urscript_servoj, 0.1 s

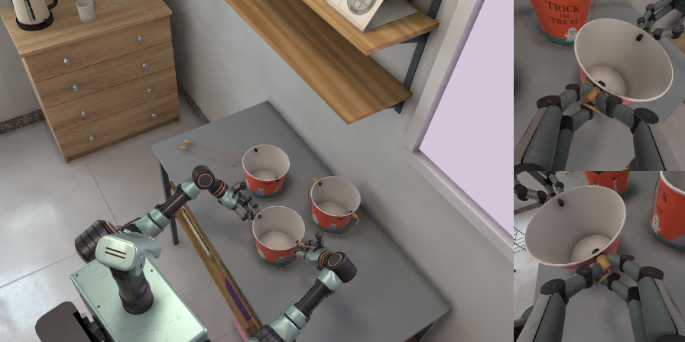R joints 37 -8 72 42 -93 35, 628 -4 134, 14 75 -65, 94 -31 -16, 0, tips 0 -5 143, 12 18 149, -12 -2 142. L joints 18 22 100 61 -82 60, 587 201 137, 43 -63 -64, -70 -68 20, 0, tips 0 4 142, 12 -17 150, -12 4 142. Torso joints 696. Base. Camera -88 -508 1576, 44 46 -77, 75 -66 4
servoj([0.6531, -0.1314, 1.2544, 0.7251, -1.6254, 0.6107]) # right
rq_move(255) # right
set_thumb([0.000, -0.005, 0.143]) # right
set_index([0.012, 0.018, 0.149]) # right
set_middle([-0.012, -0.002, 0.142]) # right
servoj([0.3116, 0.3823, 1.7400, 1.0577, -1.4337, 1.0479]) # left
rq_move(255) # left
set_thumb([0.000, 0.004, 0.142]) # left
set_index([0.012, -0.017, 0.150]) # left
set_middle([-0.012, 0.004, 0.142]) # left
set_torso([0.696])
set_base([0.000, 0.000, 0.0000])

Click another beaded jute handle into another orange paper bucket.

servoj([0.6547, -0.1315, 1.2503, 0.7253, -1.6265, 0.6103]) # right
set_thumb([0.000, -0.005, 0.144]) # right
set_index([0.012, 0.004, 0.145]) # right
set_middle([-0.012, 0.005, 0.146]) # right
servoj([0.3106, 0.3834, 1.7347, 1.0573, -1.4353, 1.0457]) # left
set_thumb([0.000, 0.006, 0.144]) # left
set_index([0.012, -0.004, 0.145]) # left
set_middle([-0.012, -0.004, 0.146]) # left
set_base([0.000, 0.000, 0.0002])
